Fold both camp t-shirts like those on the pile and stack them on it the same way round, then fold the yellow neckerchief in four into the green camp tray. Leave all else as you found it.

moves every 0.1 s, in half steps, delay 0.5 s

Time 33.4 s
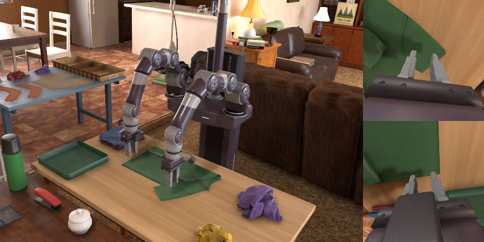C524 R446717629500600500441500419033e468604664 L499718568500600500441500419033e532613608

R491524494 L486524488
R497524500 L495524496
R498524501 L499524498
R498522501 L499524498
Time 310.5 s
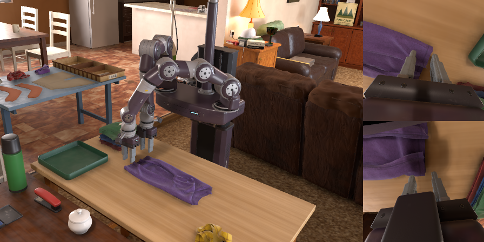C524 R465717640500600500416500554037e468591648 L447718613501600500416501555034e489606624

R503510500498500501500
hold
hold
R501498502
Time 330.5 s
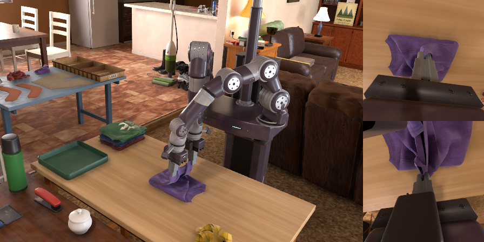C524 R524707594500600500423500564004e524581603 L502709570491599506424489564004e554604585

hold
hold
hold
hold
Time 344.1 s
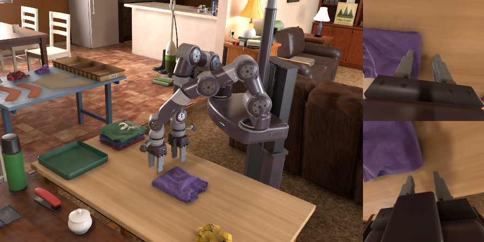C524 R504715615503600498430504571046e512589628 L481715590501600501427500568045e532610591

L503498503498500499500
hold
hold
hold
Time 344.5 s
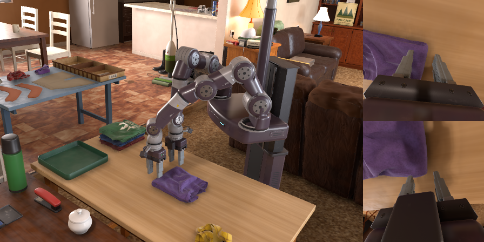C524 R502717611504600497420505560046e511592626 L481718584504600498420505560045e530613589

R503514497500502500500 L505514497
R504530493 L506528494
R504532493500502500500 L506532494
R504528495 L506528495501500503500
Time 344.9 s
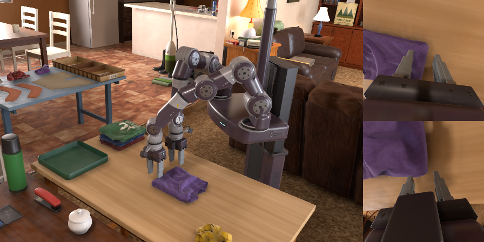C524 R502716611504600497420505560046e512592626 L481718584505600497421506560045e530613589

R504526499 L504524499
R504522501 L504522499
R502518501 L504520501
R502516501 L502516501
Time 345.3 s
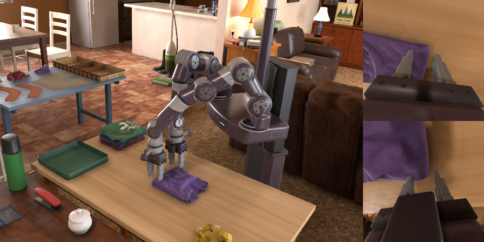C524 R502721610504600497421505561046e511596625 L482722583505600497420506560045e529616588

L502508501
R502502501
R502500501500502500500
hold
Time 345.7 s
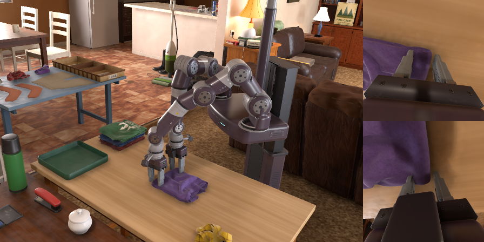C524 R502726610504600497421505561046e510601623 L483728583504600498420504560045e528619588

hold
hold
hold
R501502503 L502502501
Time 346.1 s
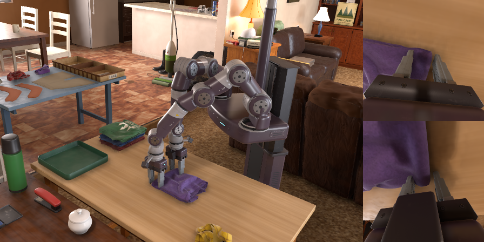C524 R503728609504600497421505561046e510603622 L483729583504600497420504560045e528621588

L502504501
R502502501
hold
R501504503
L502504501
hold
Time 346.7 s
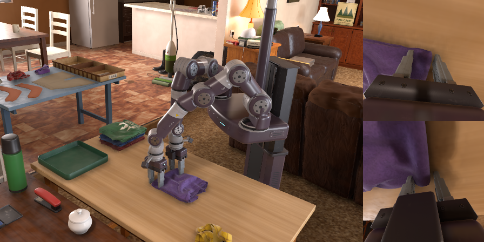C524 R502728609504600497422505562046e510604622 L482729583504600497420505560045e528621588

R502502501500500500493 L502502501500500500493
hold
hold
hold
R501504504501500503490 L502504501499500502490
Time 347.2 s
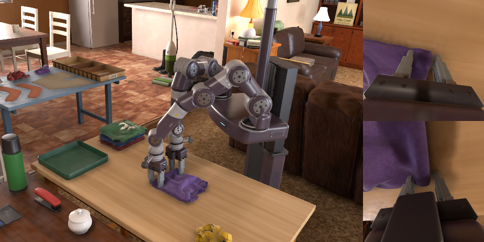C524 R502728609504600497422506562046e510604622 L482730583504600497420505560045e528621588

R501504504501500503492 L502504501499500502490
hold
L501502503
R503504505500500500493 L501502503500500500494
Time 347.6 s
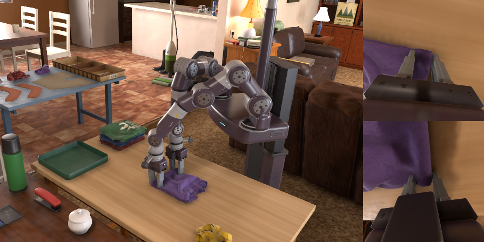C524 R503728609505600496422506562039e510604623 L483730582504600497420505560038e528622588

hold
L501504503
hold
R501504504502500501492 L502504501502500501490
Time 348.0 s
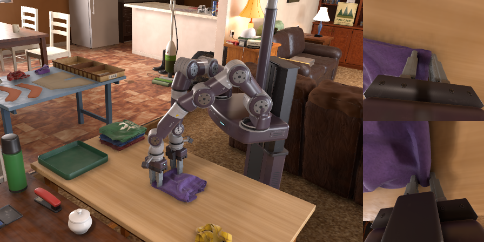C524 R502728609504600497421505562029e510604622 L483730582504600497420505560029e528621588

L502502501502500501490
R503504503 L504504501
L504504501
R499500502500500500500 L502498501
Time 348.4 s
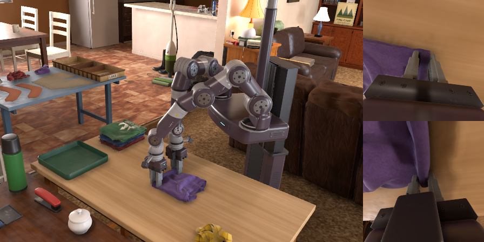C524 R503728609504600496421506561023e510604623 L483730582504600497420505560024e528621588

hold
L502500501500500500503
hold
hold
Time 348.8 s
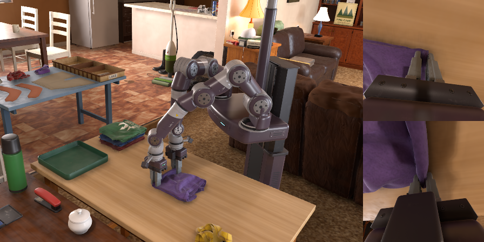C524 R502728609504600496421505561016e510604622 L482729582504600497420504560015e528621587

hold
L502502501
hold
L502502501
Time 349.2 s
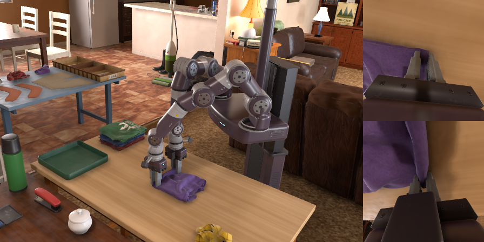C524 R502728609504600496421506561016e510603623 L482729582504600497420504560018e528621587

R504504501 L502504501
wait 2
R501504503
R501504503500500500495 L502504501500500500492
hold
R501504503500500500497
hold
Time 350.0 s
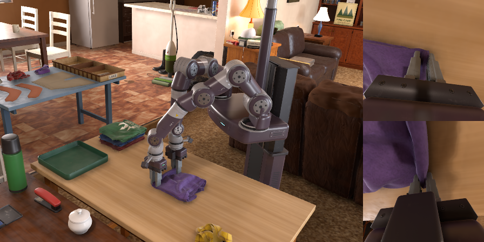C524 R502728609504600496421506561016e510604622 L482729583504600497420504560018e528621587

R501502503502500501494 L502502501500500500494
R501502503502500501494 L502502501500500500494
R504504501
R504504501
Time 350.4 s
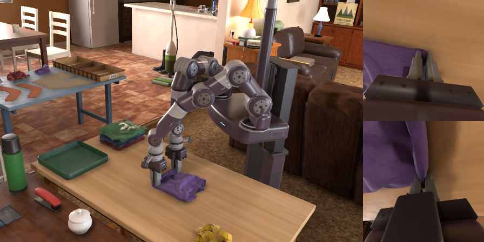C524 R502728609504600496421506561012e510604623 L482729582504600497420505560013e528621587

hold
hold
hold
R503502503
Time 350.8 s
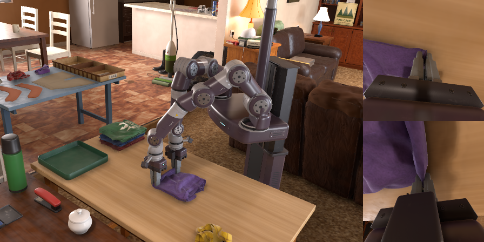C524 R502728609504600496421505561008e510604622 L482729582504600497420505560009e528621587

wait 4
R504504501
L502502501
hold
hold
hold
L504504499
hold
R501502503
L502504501
R503504503
hold
hold
